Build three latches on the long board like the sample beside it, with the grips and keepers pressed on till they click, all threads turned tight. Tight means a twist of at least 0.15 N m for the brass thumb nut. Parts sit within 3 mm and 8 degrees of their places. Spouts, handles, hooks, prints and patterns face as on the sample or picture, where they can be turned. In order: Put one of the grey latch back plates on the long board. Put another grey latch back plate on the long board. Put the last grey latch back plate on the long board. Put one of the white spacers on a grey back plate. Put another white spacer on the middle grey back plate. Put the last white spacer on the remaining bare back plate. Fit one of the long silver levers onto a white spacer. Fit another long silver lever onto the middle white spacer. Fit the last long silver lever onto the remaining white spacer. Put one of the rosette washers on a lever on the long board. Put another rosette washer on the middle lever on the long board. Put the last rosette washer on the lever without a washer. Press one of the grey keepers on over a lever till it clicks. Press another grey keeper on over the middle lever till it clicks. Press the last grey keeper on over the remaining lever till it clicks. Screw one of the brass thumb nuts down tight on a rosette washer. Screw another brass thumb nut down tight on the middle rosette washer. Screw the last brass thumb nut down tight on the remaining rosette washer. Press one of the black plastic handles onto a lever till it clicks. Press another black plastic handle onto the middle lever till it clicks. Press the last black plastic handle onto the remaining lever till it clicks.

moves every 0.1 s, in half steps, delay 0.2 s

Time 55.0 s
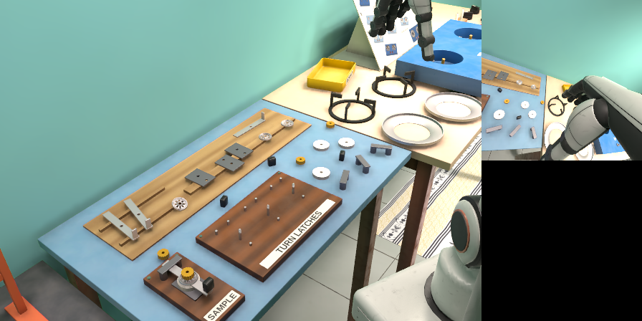C535 R585604506500600500456500590136t521485675i530648677m506649678r482650673l460647646e604562377

hold
B499505500
B497516500
B494532500
B491545500
B489553500
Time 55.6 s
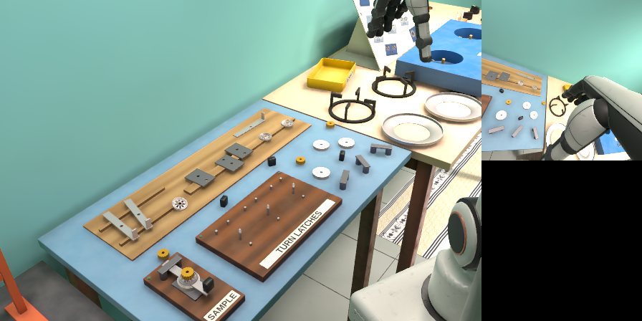C535 R583604503500600500456500590136t521485675i530648677m506649678r482650673l460647646e602562375

B489553501
B491549501
R502500502 B493540500
B495526500
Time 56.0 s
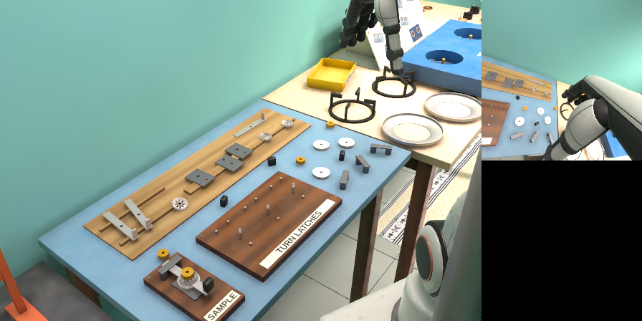C535 R564604489500600500456500590136t521485675i530648677m506649678r482650673l460647646e585562362

B497511500
hold
hold
hold
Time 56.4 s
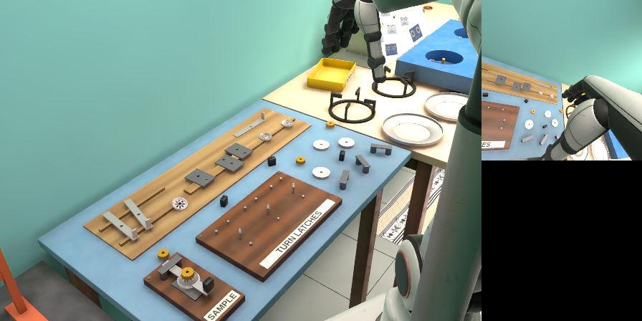C535 R556604483501600501456500590136t521485675i530648677m506649678r482650673l460647646e574562355

hold
hold
hold
hold
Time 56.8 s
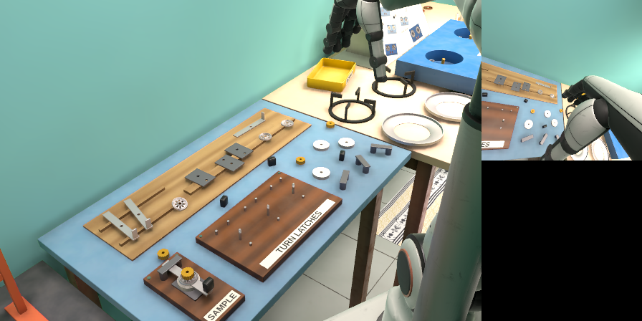C535 R556604484500600500456500590136t521485675i530648677m506649678r482650673l460647646e575562355

Rm500498500
Ri497500500m500479499r500489502l500498501
Ri494500500m500443482r500447494l502472509
Ri493500499m502425449r502413457l508428497
Rm503444435r504430429l510415458
Rm503476453r502471435l506448433
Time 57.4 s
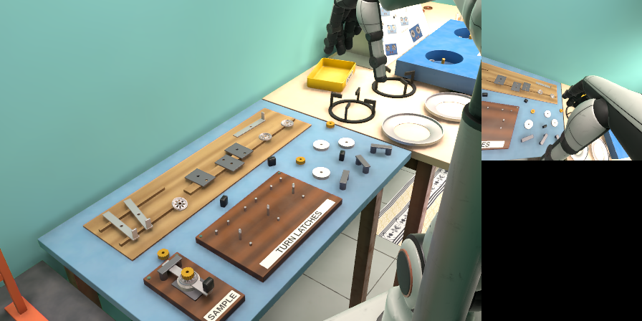C535 R556604484500600500456500590127t521485675i527648677m505618674r482626674l461637650e575562355

Ri499500500r501496468l502486453
Rm500499494l500501479
Rr500500497l501501494
R500498500t500502501i500491502m500500499l501501495
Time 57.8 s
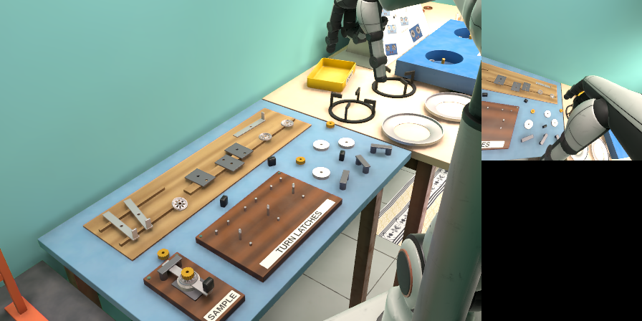C535 R556604483500600500456500590100t521484675i522649676m509562608r485557597l469554592e575562355

R500490502t500507501i500485502
R497482505t500512501i500484501
R481478525500498500500t500513501i500488500
R461478544500494500500i500488500
